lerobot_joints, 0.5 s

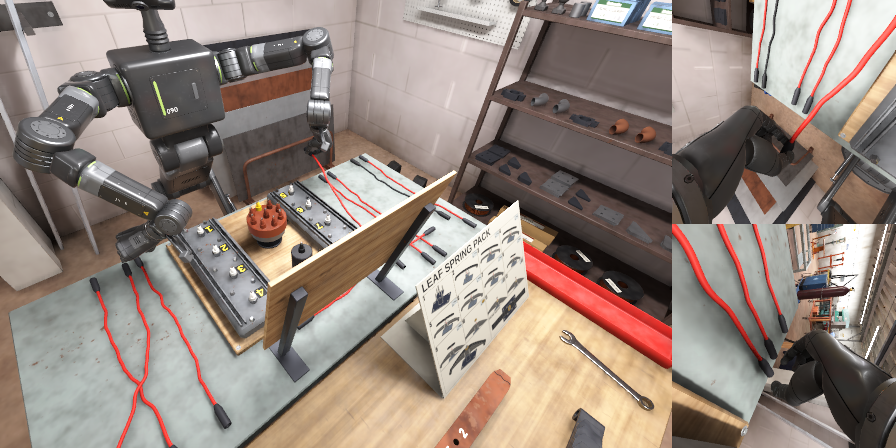R joints 95 32 -127 80 95 -108 119, 391 -329 49, -64 -2 -77, 3 -100 0, 17, tips 15 25 124, 15 70 126, 6 44 75, -10 40 67, -21 39 60. L joints 114 45 -127 95 106 -101 105, 374 308 146, -62 -25 -74, -14 -90 42, 2, tips 15 -35 124, 16 -60 126, 7 -45 63, -10 -43 56, -22 -41 51. Torso joints 325. Base. Camera 1202 -325 764, -53 50 -68, 66 75 5
{"right_j1.pos": 95.1, "right_j2.pos": 32.0, "right_j3.pos": -127.1, "right_j4.pos": 80.1, "right_j5.pos": 94.6, "right_j6.pos": -108.2, "right_j7.pos": 119.3, "right_grip.pos": 18, "right_thumb_x.pos": 15.1, "right_thumb_y.pos": 24.5, "right_thumb_z.pos": 123.9, "right_index_x.pos": 14.9, "right_index_y.pos": 69.9, "right_index_z.pos": 125.8, "right_middle_x.pos": 6.3, "right_middle_y.pos": 43.6, "right_middle_z.pos": 74.7, "right_ring_x.pos": -9.9, "right_ring_y.pos": 40.0, "right_ring_z.pos": 66.6, "right_little_x.pos": -21.5, "right_little_y.pos": 39.2, "right_little_z.pos": 60.0, "left_j1.pos": 113.8, "left_j2.pos": 45.4, "left_j3.pos": -127.0, "left_j4.pos": 95.5, "left_j5.pos": 106.2, "left_j6.pos": -100.9, "left_j7.pos": 104.8, "left_grip.pos": 2, "left_thumb_x.pos": 15.0, "left_thumb_y.pos": -35.2, "left_thumb_z.pos": 123.6, "left_index_x.pos": 16.1, "left_index_y.pos": -59.6, "left_index_z.pos": 125.6, "left_middle_x.pos": 6.6, "left_middle_y.pos": -45.0, "left_middle_z.pos": 62.8, "left_ring_x.pos": -10.0, "left_ring_y.pos": -42.6, "left_ring_z.pos": 55.6, "left_little_x.pos": -21.8, "left_little_y.pos": -41.3, "left_little_z.pos": 50.6, "t1.pos": 325.4, "forward.pos": 0.0, "left.pos": 0.0, "turn_left.pos": 0.0}

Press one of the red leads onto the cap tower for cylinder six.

{"right_j1.pos": 95.1, "right_j2.pos": 32.0, "right_j3.pos": -127.1, "right_j4.pos": 80.1, "right_j5.pos": 94.6, "right_j6.pos": -108.2, "right_j7.pos": 119.3, "right_grip.pos": 18, "right_thumb_x.pos": 15.2, "right_thumb_y.pos": 24.3, "right_thumb_z.pos": 124.0, "right_index_x.pos": 15.4, "right_index_y.pos": 69.7, "right_index_z.pos": 124.9, "right_middle_x.pos": 5.9, "right_middle_y.pos": 43.9, "right_middle_z.pos": 74.5, "right_ring_x.pos": -9.9, "right_ring_y.pos": 40.0, "right_ring_z.pos": 66.6, "right_little_x.pos": -21.3, "right_little_y.pos": 39.2, "right_little_z.pos": 60.1, "left_j1.pos": 119.9, "left_j2.pos": 57.0, "left_j3.pos": -118.0, "left_j4.pos": 93.3, "left_j5.pos": 118.3, "left_j6.pos": -106.0, "left_j7.pos": 90.0, "left_grip.pos": 0, "left_thumb_x.pos": 20.1, "left_thumb_y.pos": -68.0, "left_thumb_z.pos": 107.2, "left_index_x.pos": 23.1, "left_index_y.pos": -22.5, "left_index_z.pos": 104.5, "left_middle_x.pos": 6.6, "left_middle_y.pos": -45.1, "left_middle_z.pos": 62.7, "left_ring_x.pos": -10.5, "left_ring_y.pos": -42.1, "left_ring_z.pos": 55.8, "left_little_x.pos": -21.2, "left_little_y.pos": -40.9, "left_little_z.pos": 50.9, "t1.pos": 325.5, "forward.pos": 0.0, "left.pos": -0.1, "turn_left.pos": 0.0}
